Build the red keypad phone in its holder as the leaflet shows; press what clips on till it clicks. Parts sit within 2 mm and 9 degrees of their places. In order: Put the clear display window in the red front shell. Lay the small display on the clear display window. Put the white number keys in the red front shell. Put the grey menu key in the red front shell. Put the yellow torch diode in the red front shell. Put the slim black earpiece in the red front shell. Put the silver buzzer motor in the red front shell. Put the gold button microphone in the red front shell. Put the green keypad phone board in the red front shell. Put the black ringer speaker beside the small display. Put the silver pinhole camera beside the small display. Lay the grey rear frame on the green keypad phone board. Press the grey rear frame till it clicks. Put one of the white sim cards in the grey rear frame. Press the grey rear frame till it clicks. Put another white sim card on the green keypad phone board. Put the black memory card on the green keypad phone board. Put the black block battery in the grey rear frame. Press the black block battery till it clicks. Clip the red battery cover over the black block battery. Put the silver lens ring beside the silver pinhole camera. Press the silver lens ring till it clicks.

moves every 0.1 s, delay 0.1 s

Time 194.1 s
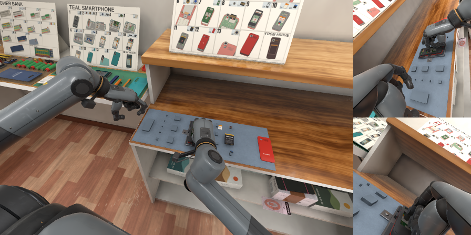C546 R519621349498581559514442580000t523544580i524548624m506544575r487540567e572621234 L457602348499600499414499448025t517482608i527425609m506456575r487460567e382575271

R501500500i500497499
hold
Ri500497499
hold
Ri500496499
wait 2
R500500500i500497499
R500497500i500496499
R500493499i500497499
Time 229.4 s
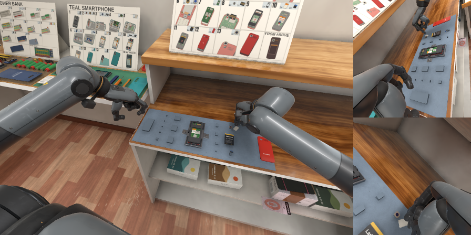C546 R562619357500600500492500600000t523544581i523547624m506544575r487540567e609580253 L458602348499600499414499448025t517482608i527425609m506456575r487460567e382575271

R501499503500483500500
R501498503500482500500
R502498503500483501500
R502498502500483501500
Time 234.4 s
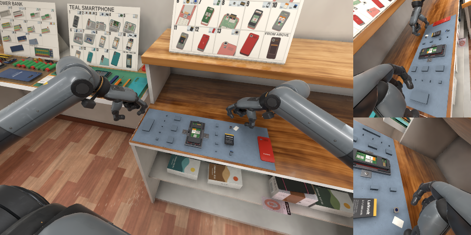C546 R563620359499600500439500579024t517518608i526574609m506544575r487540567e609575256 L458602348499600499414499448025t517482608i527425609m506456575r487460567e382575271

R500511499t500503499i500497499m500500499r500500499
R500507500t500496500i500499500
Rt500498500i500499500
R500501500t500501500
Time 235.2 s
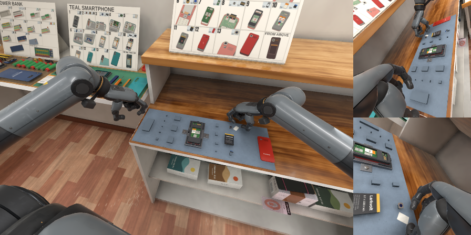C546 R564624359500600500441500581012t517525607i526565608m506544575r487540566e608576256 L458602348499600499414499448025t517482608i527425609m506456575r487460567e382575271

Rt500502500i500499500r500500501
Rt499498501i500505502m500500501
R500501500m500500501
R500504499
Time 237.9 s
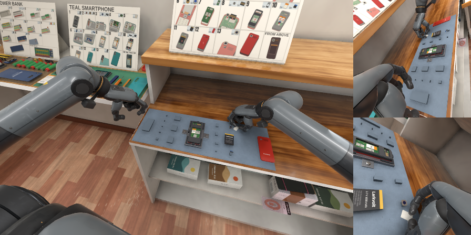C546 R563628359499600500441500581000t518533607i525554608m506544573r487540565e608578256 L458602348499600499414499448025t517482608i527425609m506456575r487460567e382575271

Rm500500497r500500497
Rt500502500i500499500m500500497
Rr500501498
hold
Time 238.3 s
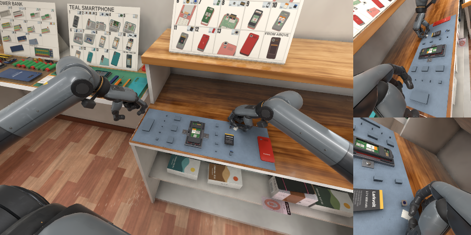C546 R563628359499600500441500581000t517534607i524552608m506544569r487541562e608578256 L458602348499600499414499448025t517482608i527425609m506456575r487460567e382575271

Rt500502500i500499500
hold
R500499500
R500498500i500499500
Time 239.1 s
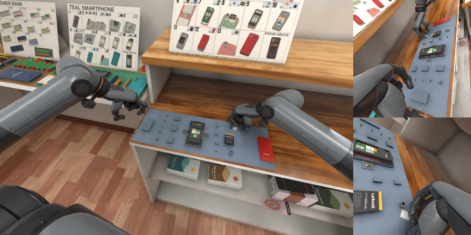C546 R563626359500600500441500581000t517537607i524550608m506544569r487541562e608577256 L458602348499600499414499448025t517482608i527425609m506456575r487460567e382575271

Ri500499500
hold
Rt500501500
R498499501499499499500t500497501i500504501m500500502r500499501
R497499501498499499500t500493501i501511501m500500504r500499504
R498499501t500490502i501514501m500500505r500499505
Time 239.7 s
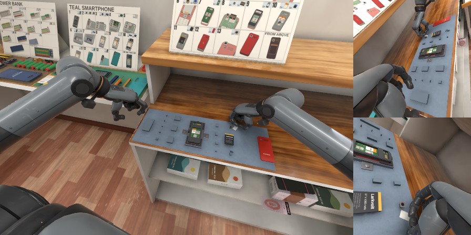C546 R563625360500600499440501580000t517536607i524552608m506544570r487541562e607577257 L458602348499600499414499448025t517482608i527425609m506456575r487460567e382575271

Rt500492501i501511500m500500504
Rt500496500
Ri500502500
hold
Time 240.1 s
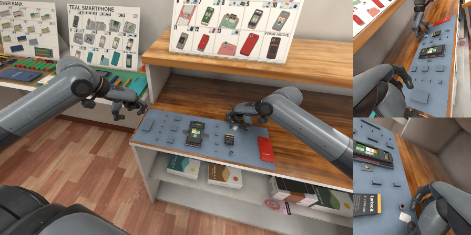C546 R563625360500600498440502580010t517528608i526565609m506544575r487540567e607577257 L458602348499600499414499448025t517482608i527425609m506456575r487460567e382575271

hold
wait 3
R500502500500496500500
R499504500500494500500
R499504500500496500500
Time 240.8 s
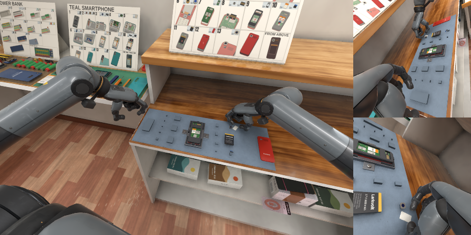C546 R563626360500600498437501577010t517528608i526565609m506544575r487540567e607577258 L458602348499600499414499448025t517482608i527425609m506456575r487460567e382575271

R500503500
R500502500
hold
hold
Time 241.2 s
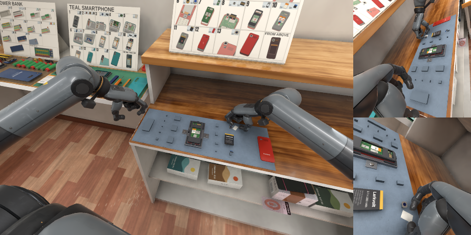C546 R563627360501600498436502577010t517528608i526565609m506544575r487540567e606577258 L458602348499600499414499448025t517482608i527425609m506456575r487460567e382575271

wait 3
R500501500
R500502500
hold
hold
R500502500
hold
hold
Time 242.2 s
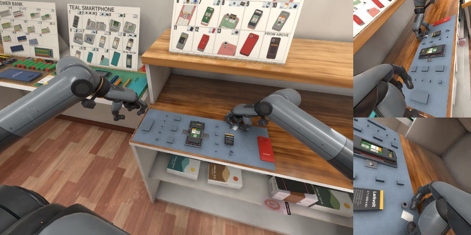C546 R563628360501600499436501577010t517528608i526565609m506544575r487540567e606577258 L458602348499600499414499448025t517482608i527425609m506456575r487460567e382575271

Rt500505500i499496501
hold
Ri499495500
R501502499i499495500
Ri499495500
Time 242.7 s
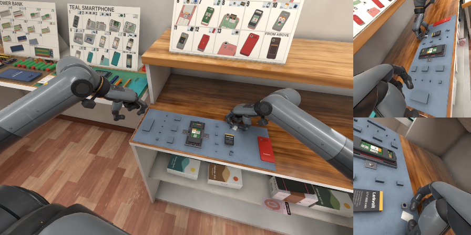C546 R562627360500600499436501577003t517532608i525561609m506544575r487540567e606577258 L458602348499600499414499448025t517482608i527425609m506456575r487460567e382575271

R502501499t500501500i499495500
Rt500503500i499495500
Rt500499499i500499499
Rt501501498i500498498m500500498r500500498
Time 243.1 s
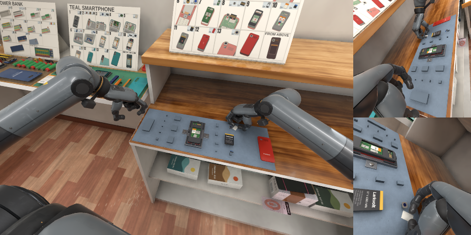C546 R562627360500600499436501577001t517533608i525557610m506544575r487540567e606577258 L458602348499600499414499448025t517482608i527425609m506456575r487460567e382575271

Rm500500497r500500497
Rt501503499i500497499
Rt500502500m500500497r500500497
Rm500500497
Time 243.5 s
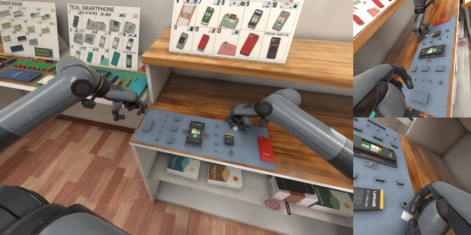C546 R563628360501600498436502577000t518534606i525555608m506544572r487540564e606577258 L458602348499600499414499448025t517482608i527425609m506456575r487460567e382575271

Rr500501498
Rt500501500i500499500
R500499500m500500499
R500498500
R499497500t500501500i500499500
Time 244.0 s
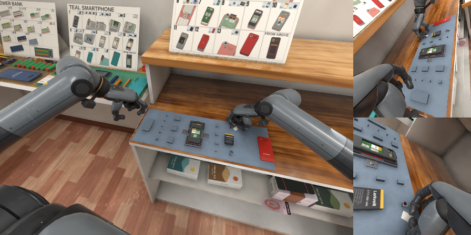C546 R563628360501600498436502577000t518535606i525554608m506544569r487541562e606577258 L458602348499600499414499448025t517482608i527425609m506456575r487460567e382575271

R499495500
R500496500t499502501i500498501m500500506r500499505
Rt499504501i499497501
hold
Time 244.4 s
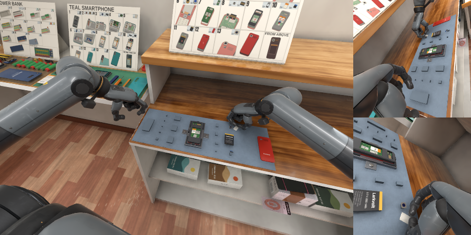C546 R563626360501600499436502577000t517537607i524552608m506543572r487540564e607577258 L458602348499600499414499448025t517482608i527425609m506456575r487460567e382575271

Rt500496500i501507500
R501499499501502500500t500492500i501511500
R502499498501503501500
R502500498501502501500
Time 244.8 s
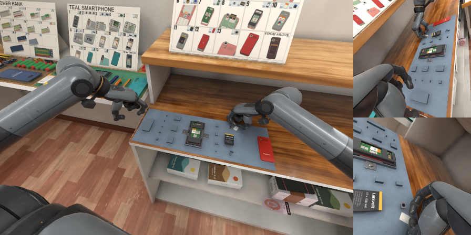C546 R563626359500600499437501578001t517533607i525559609m506544575r487540567e607577257 L458602348499600499414499448025t517482608i527425609m506456575r487460567e382575271

R501500499
hold
hold
hold
hold
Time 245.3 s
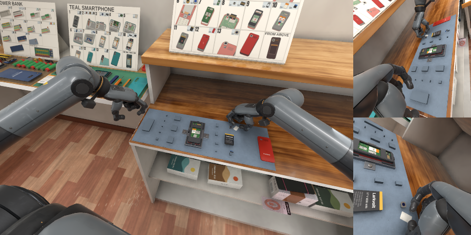C546 R563626359500600500438500579006t517530607i525562609m506544575r487540567e608577256 L458602348499600499414499448025t517482608i527425609m506456575r487460567e382575271

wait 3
R500501500
R500503500
R500503500
R500502500
R500501500
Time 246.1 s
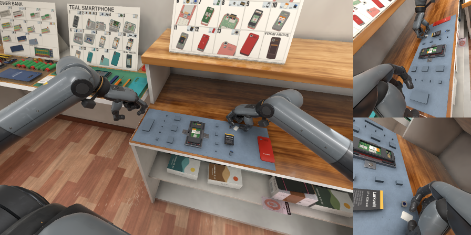C546 R563627359500600500438500578006t517530607i525562609m506544575r487540567e607578256 L458602348499600499414499448025t517482608i527425609m506456575r487460567e382575271

hold
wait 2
R500501500
hold
R500502500
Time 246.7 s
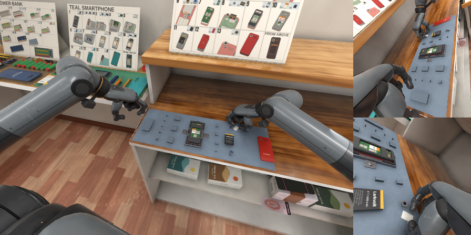C546 R563627359500600500438500578006t517530607i525562609m506544575r487540567e607578256 L458602348499600499414499448025t517482608i527425609m506456575r487460567e382575271

hold
R500502499
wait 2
Rt501502500i500499500
Rt501503499i500498499m500500498r500500498
Rm500500497r500500497
Rt500502500
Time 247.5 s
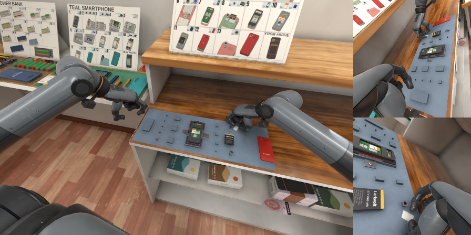C546 R563628359500600500438500579003t518532607i525561608m506544574r487540566e607578256 L458602348499600499414499448025t517482608i527425609m506456575r487460567e382575271

R501501500m500500497r500500497
Rm500500497r500501498
Rr500501498
hold
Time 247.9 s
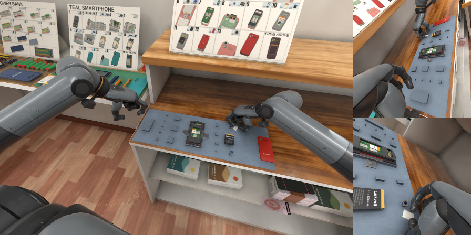C546 R563628359500600500438500578001t518534607i525560608m506544570r487541562e607578256 L458602348499600499414499448025t517482608i527425609m506456575r487460567e382575271

Ri500499500
hold
hold
hold
hold
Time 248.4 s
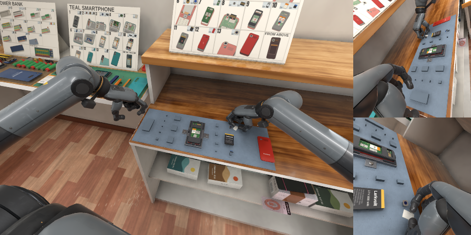C546 R563628359500600500438500578001t518534607i525559607m506544569r487541561e607578256 L458602348499600499414499448025t517482608i527425609m506456575r487460567e382575271

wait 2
Ri500500501
R500499500r500500501
R500496500m500500501
R500495501
R500496501t500501500
R500498500i500499500m500500501r500500501
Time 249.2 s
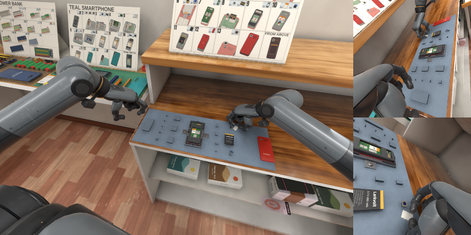C546 R563627359500600500438500579001t518534607i525559608m506544570r487541562e607577256 L458602348499600499414499448025t517482608i527425609m506456575r487460567e382575271

Rt500504501i500496501m500500505r500499504
Rr500499504
Rt500504500i500495500
Rt500498500i500499500
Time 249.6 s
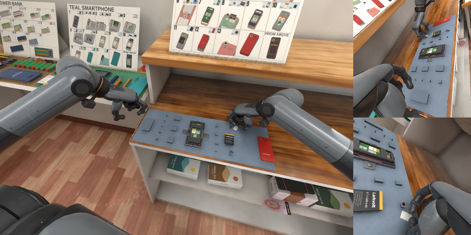C546 R563626359500600500438500579000t518537608i525556609m506544575r487540566e607577256 L458602348499600499414499448025t517482608i527425609m506456575r487460567e382575271

R500500500500501500500t500493500i501507500
R500500501500503500500
R500500501500503500500
hold
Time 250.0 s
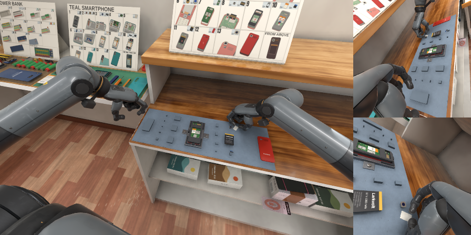C546 R563626360500600500440500580004t518532608i525561609m506544575r487540566e607578256 L458602348499600499414499448025t517482608i527425609m506456575r487460567e382575271

R499501500
R499502500
R500502500
R500502500
